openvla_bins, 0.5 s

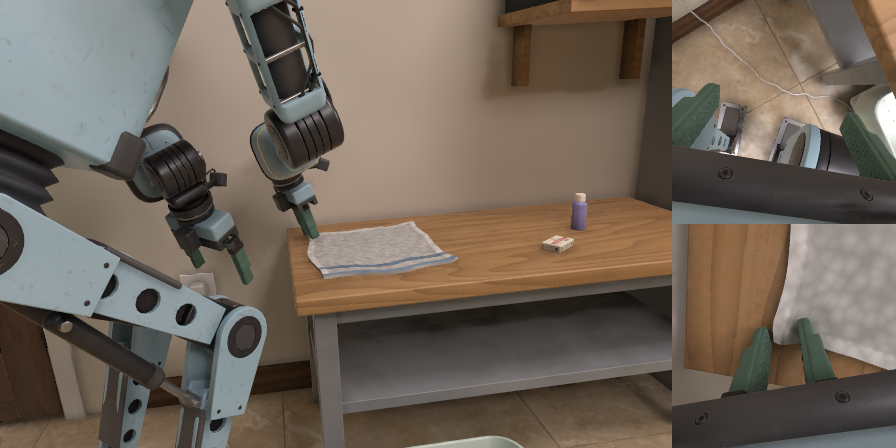R -58 16 1145, 33 85 42, 48 23 -85, 26. L -203 78 893, 20 78 60, 83 18 -52, 110. Camera 822, -6 -95 -29

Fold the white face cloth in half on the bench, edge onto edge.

131 129 123 128 128 128 15 128 128 128 128 128 128 255
